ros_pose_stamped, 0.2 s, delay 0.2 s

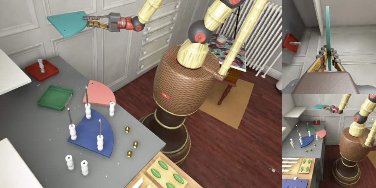R 423 -468 1141, 78 -63 0, 1 1 100, 12. Base. Camera 1007 376 1628, -59 -41 -70, -67 73 14
pose: {position: {x: 0.4227, y: -0.4677, z: 1.1409}, orientation: {x: 0.637, y: 0.310, z: 0.302, w: 0.638}}
gripper: {position: 0.0121}
base: {forward: 0.0000, left: 0.0000, turn_left: 0.000}

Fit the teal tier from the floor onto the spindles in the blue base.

pose: {position: {x: 0.4197, y: -0.4693, z: 1.1417}, orientation: {x: 0.633, y: 0.310, z: 0.306, w: 0.639}}
gripper: {position: 0.0000}
base: {forward: 0.0104, left: 0.0052, turn_left: 0.000}
